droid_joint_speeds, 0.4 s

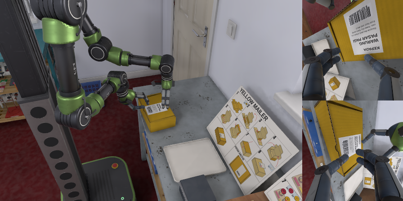R joints -53 -17 103 -8 -79 53, 365 -10 128, 77 1 -64, 64 1 77, 17, tips 0 -18 146, 12 16 147, -12 16 147. L joints -27 15 71 -12 -85 -87, 482 -30 109, -19 -43 -88, 38 80 -47, 58, tips 0 37 146, 12 -38 147, -12 -38 146. Torso joints 796. Base. Camera 121 -993 977, 21 74 -63, 95 -30 -3

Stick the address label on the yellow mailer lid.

[0.00, 0.01, -0.01, 0.00, 0.00, 0.00, 0.87, 0.000, 0.003, 0.000, 0.000, 0.000, 0.000, 0.000, 0.000, 0.000, 0.00, 0.00, 0.00, 0.00, 0.00, 0.00, 0.39, 0.000, 0.003, 0.000, 0.000, 0.000, 0.000, 0.000, 0.000, 0.000, 0.000, 0.000, 0.000, 0.000]
